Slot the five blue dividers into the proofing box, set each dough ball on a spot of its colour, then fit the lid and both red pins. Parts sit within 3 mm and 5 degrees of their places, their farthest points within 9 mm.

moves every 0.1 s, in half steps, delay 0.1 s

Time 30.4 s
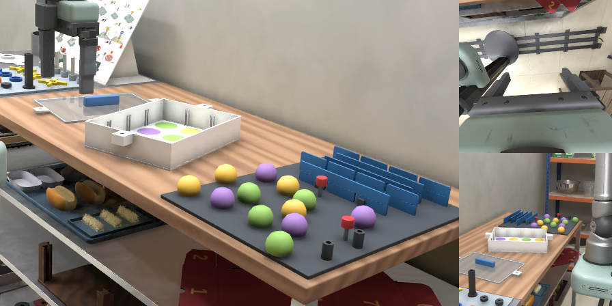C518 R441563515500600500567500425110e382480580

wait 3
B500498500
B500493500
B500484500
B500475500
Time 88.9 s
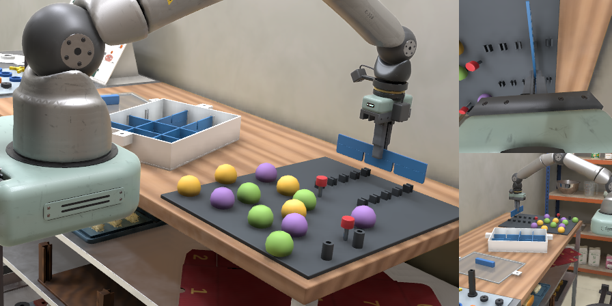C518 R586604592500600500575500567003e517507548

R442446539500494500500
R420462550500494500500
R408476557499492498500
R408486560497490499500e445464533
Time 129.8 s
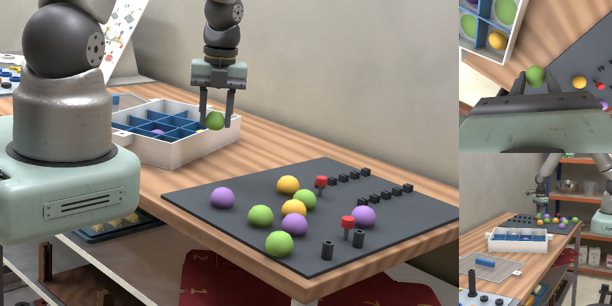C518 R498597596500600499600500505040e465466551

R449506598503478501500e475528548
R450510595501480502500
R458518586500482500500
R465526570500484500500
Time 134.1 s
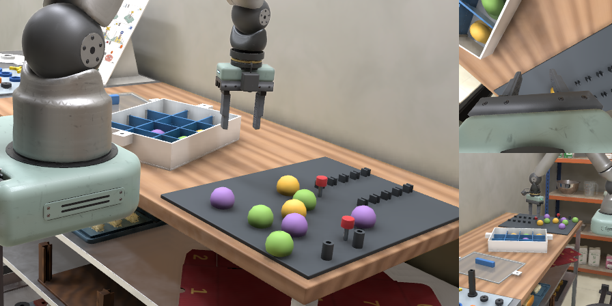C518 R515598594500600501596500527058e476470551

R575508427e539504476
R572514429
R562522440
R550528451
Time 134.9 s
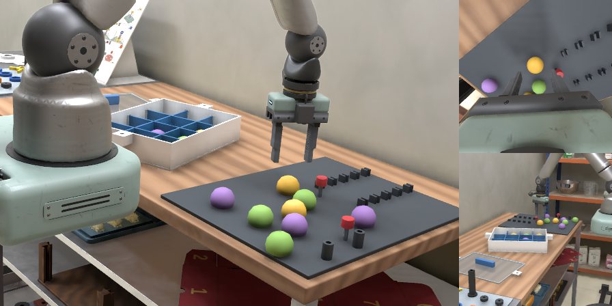C518 R539606571500600500596500527058e492474543

hold
R498504501
hold
hold
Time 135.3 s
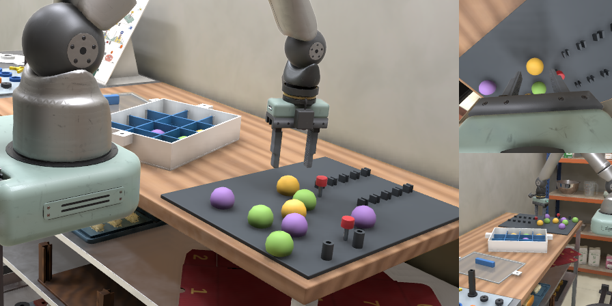C518 R539608571500600500596500527058e493476544

hold
R500508500
R500518500
R500532500
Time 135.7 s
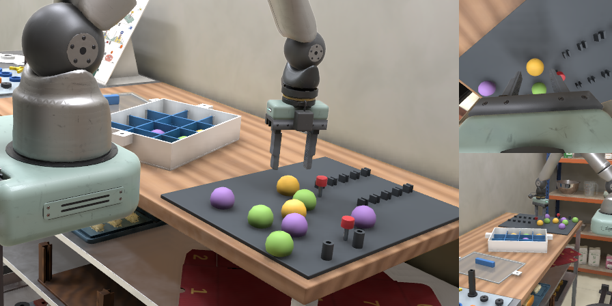C518 R539609571500600500596500527058e494476544

R498542501
R500544500
R500536500
R500524500
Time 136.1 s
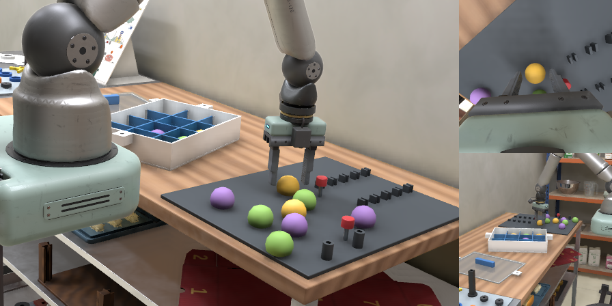C518 R539618571500600500596500527058e498481547

R500516500
hold
hold
R500498500500500500497
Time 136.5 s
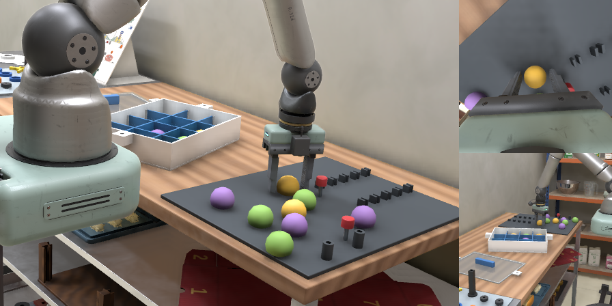C518 R539621571500600500596500527058e500484548

hold
R500500500
R500500500500500500497
hold
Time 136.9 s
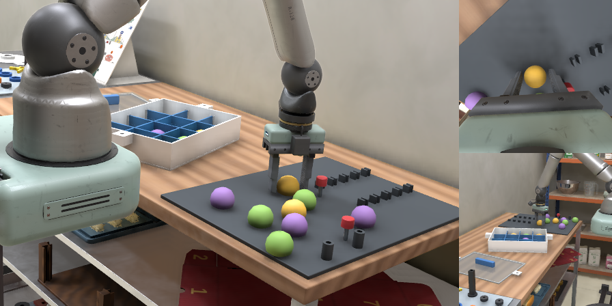C518 R539621571500600500596500527052e500484548

R500500500500500500497
hold
R500500500500500500497
hold
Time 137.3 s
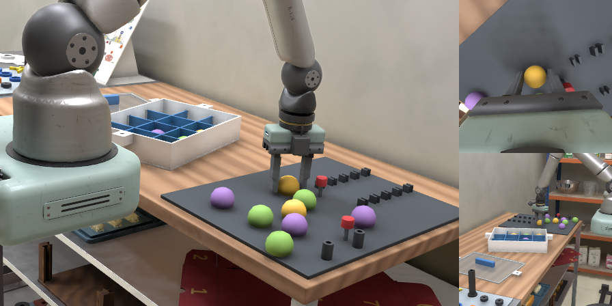C518 R538621571500600500596500527046e500484548

R500500500500500500497
hold
hold
R500500500500500500497
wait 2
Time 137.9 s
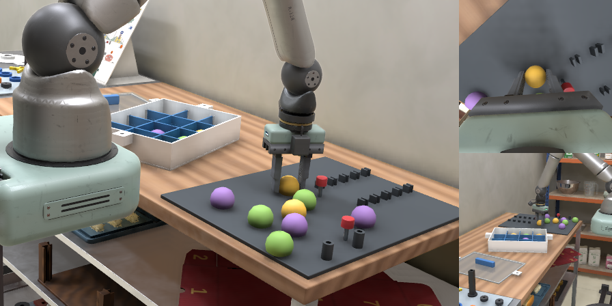C518 R538621571500600500596500527043e500484548

R500500500500500500497
R500500500500500500496
R500498500500500500508
R500488500500500500508
R500474500
R498452501
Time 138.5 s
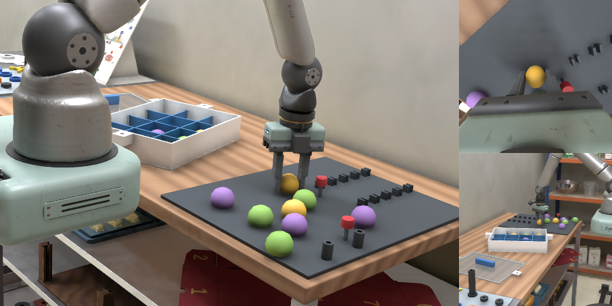C518 R539619571500600500596500527040e499483548

R496432505
R487426522
R476430545
R464446568
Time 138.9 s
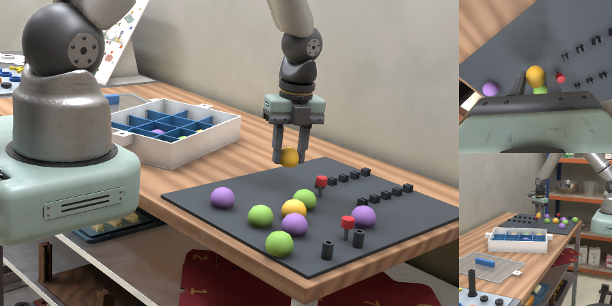C518 R537605575500600500596500527039e492475544

R454464583e451492531
R449478591e455502541
R447486595
R449494594
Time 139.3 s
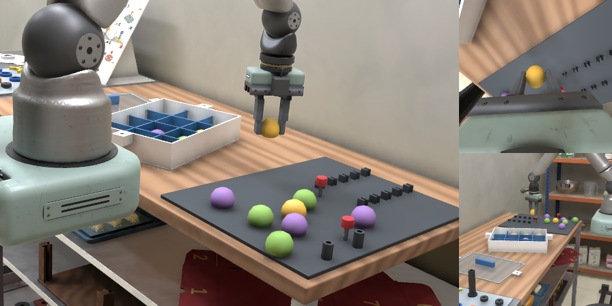C518 R526597593500600500596500527039e481472550

R449498594
R447500595
R447500595
R449500594
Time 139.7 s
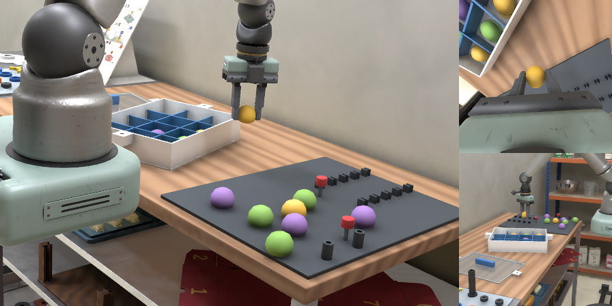C518 R515597614500600500596500527039e475476559

R449500594
R449500594
R449500594
R449502594
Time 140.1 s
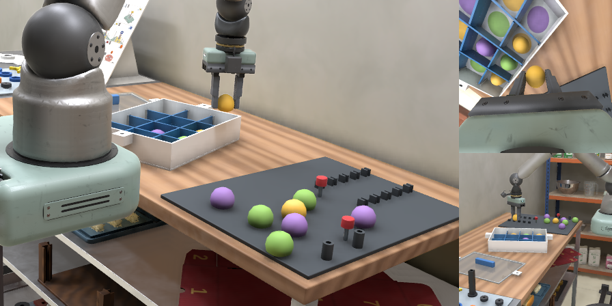C518 R503597634500600500596500527039e469483569

R449504594
R449508594e471558550
R449512591
R455520581
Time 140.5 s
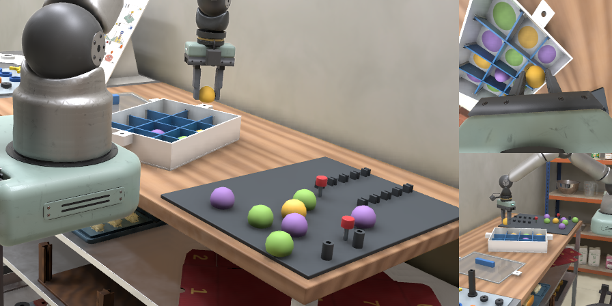C518 R492598655500600500596500527039e464494579

R465528565
R480530540
R491528517
R498520504
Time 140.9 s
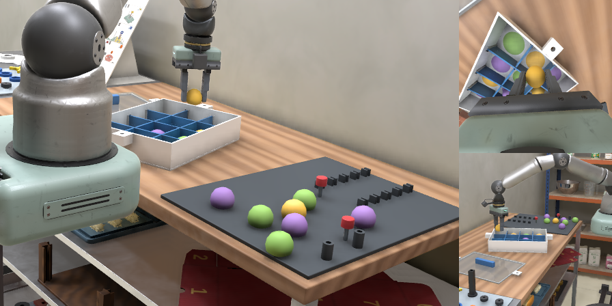C518 R485604667500600500596500527039e461508587

R501514502
R503508501
R502504499
R499502498
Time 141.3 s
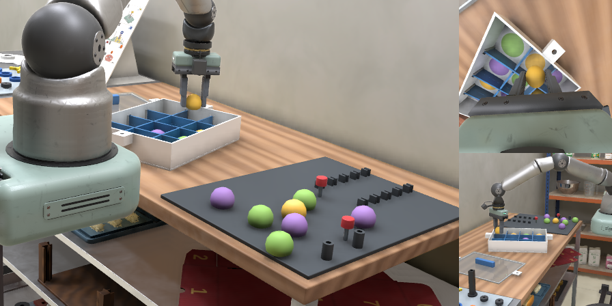C518 R485607667500600500596500527039e461510588

hold
R500500500
hold
R500502500
R500510500
R498520501
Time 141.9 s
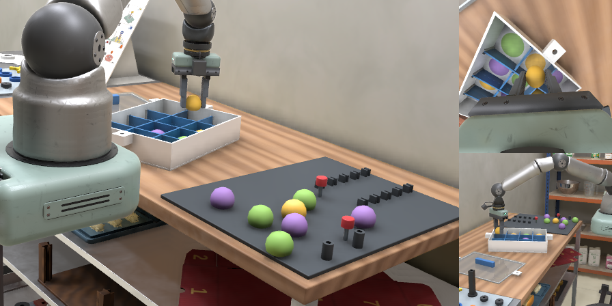C518 R485607667500600500596500527039e461510588

R498538501
R501550502
R501550502
R500542500
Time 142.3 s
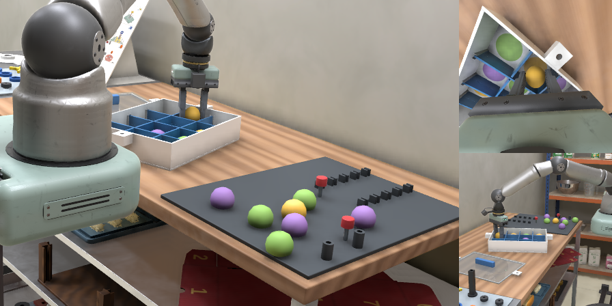C518 R485616667500600500596500527039e461515590

R500528500
R500516500500498500510
R500506500500498500509
R500502500500500500500
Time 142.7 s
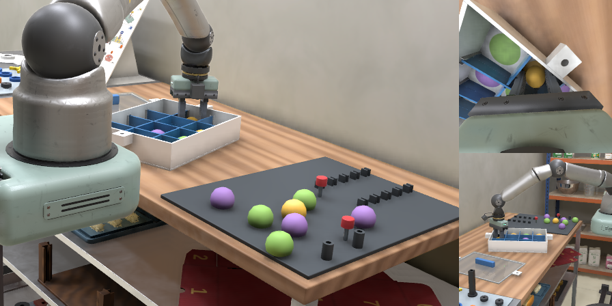C518 R485622667500600500596500528039e462520591

hold
hold
hold
hold
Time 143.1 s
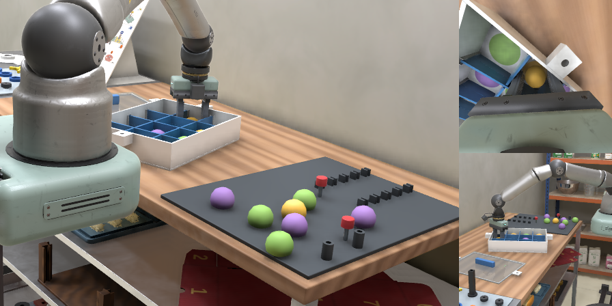C518 R485622667500600500596500527048e462520591

hold
R500488500
R500472500
R500446500
R499430498
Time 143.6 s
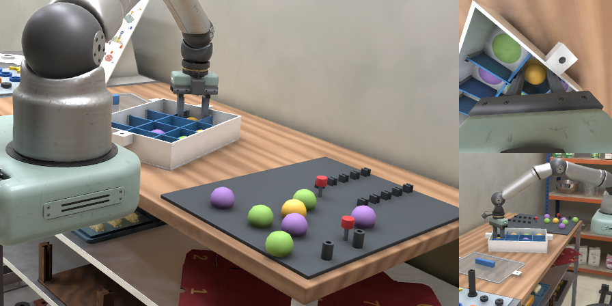C518 R485617667500600500596500527048e462518590

R502428487
R504438472
R510452443
R516464414500500500510e495410452
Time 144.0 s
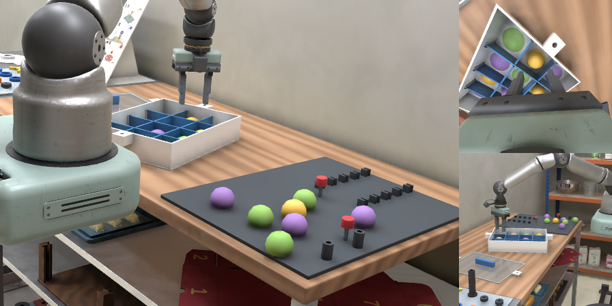C518 R486603663500600500596500528048e461506586

R518476398
R520486393
R520492390
R518496389
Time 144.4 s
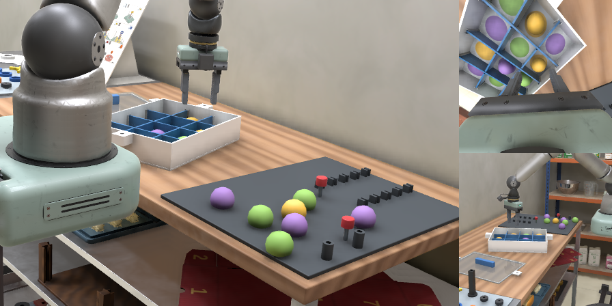C518 R490598640500600501596500527058e461487575

R518500389
R519500391
R520500390
R520500390
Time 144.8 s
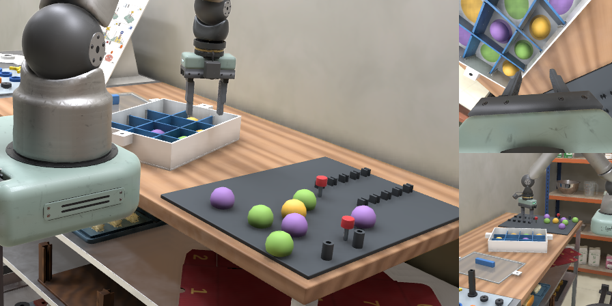C518 R494598616500600501596500528058e464475562

R519500391
R519500391
R519500391
R519500391e509474453
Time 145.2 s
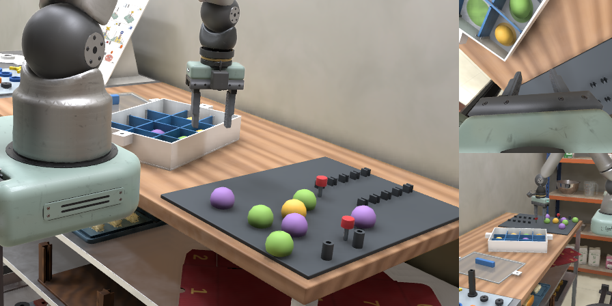C518 R499598592500600501596500528058e467466550

R519502391
R519504391
R520510390
R520516393
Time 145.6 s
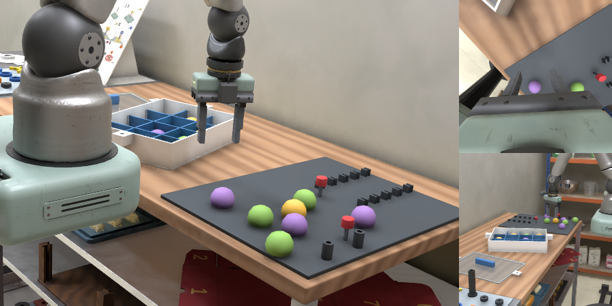C518 R503599568500600501596500528058e470461539

R517528408
R513538425
R507538454
R502534480
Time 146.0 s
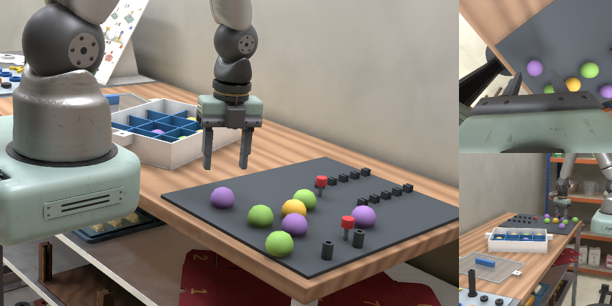C518 R506605549500600501596500527058e478461532

R501526495
R502518499
R501510502
hold
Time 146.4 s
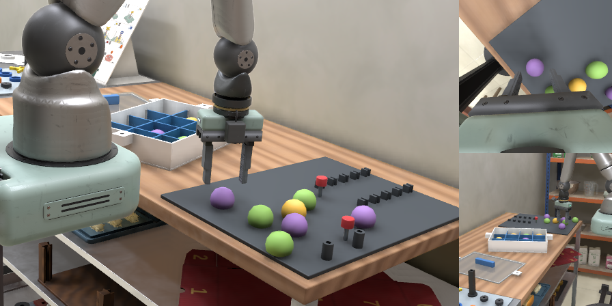C518 R506610548500600500596500528058e484465534

hold
R500500500
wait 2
R500510500
R499524498
